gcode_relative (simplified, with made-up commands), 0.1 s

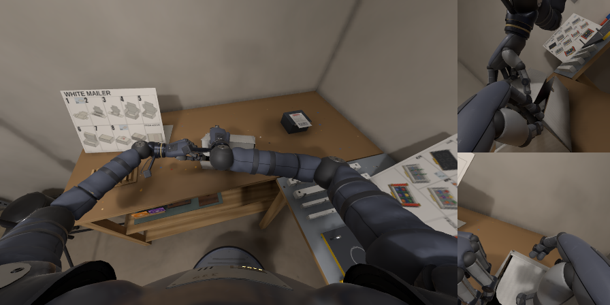R 556 75 147, 39 23 -89, 92 -7 39, 62, tips 15 8 124, 23 82 125, 6 87 125, -10 40 64, -21 39 59. L 519 139 87, 19 -63 -76, -1 77 -64, 1, tips 15 -38 124, 24 -53 126, 6 -54 125, -10 -41 63, -21 -39 57. Base. Head 1 52. Camera 124 1 631, 62 1 -79, 1 -100 0

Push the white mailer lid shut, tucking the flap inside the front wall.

T1 G91 G1 X0.0 Y0.0 Z0.0 A0.0 B-0.5 C0.0 S42.9
T1 M100 (thumb) 0.1 1.0 0.0
T1 M100 (index) 0.0 -1.9 0.0
T1 M100 (middle) 0.0 -1.6 0.0
T2 G91 G1 X0.0 Y0.0 Z0.0 A0.0 B0.0 C0.0 S0.5
